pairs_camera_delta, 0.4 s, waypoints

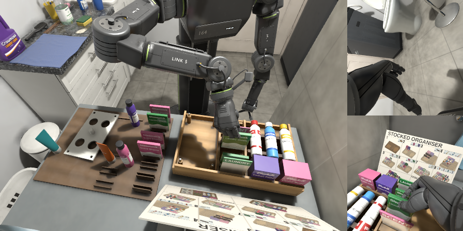R 196 52 579, 51 58 63, -22 80 -56, 0, tips 12 30 105, 13 50 106, 5 37 59, -8 34 52, -18 33 48. L 504 -44 1340, -22 22 95, -88 37 -29, 81, tips 13 10 103, 18 -89 104, 3 -90 105, -11 -90 102, -24 -88 86. Base. Camera 1428, -4 -63 -78

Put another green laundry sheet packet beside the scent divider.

R: position x=+1 y=+13 z=+17 rotation rx=+0.0 ry=-0.1 rz=+0.3 grip=-1 thumb thumb_x=+0 thumb_y=+4 thumb_z=-1 index index_x=+0 index_y=-4 index_z=-1 middle middle_x=+0 middle_y=+0 middle_z=+0 ring ring_x=+0 ring_y=+0 ring_z=+0 little little_x=+0 little_y=+0 little_z=+1 | L: position x=+0 y=+0 z=+0 rotation rx=-0.1 ry=+0.0 rz=+0.0 thumb thumb_x=+0 thumb_y=+0 thumb_z=+0 | base forward=+0 left=+0 turn_left=+0.0
